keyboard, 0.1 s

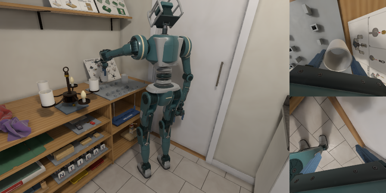R 419 939 1506, 0 100 0, 88 0 48, 110. L -414 479 1645, 0 100 1, -43 0 90, 75. Base. Camera 1421, 2 41 91, 100 -5 0

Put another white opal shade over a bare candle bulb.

L> a10 r18 s18 q2 x9
